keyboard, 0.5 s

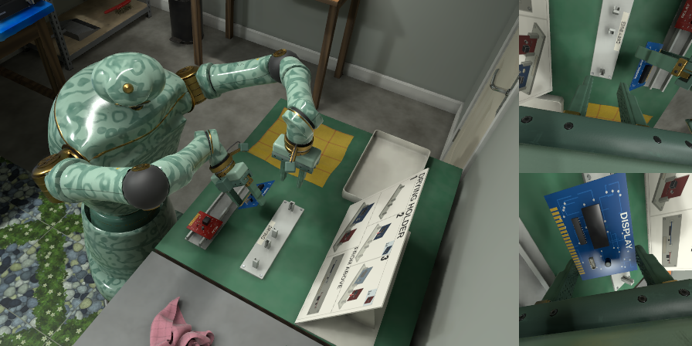R 34 961 736, 60 73 -34, 64 -68 -36, 79. L 137 845 729, 0 100 -1, -88 0 48, 36. Base. Camera 1042, 5 75 66, 100 -6 0

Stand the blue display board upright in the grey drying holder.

R> d50 r25 s28 k14 l26 x10
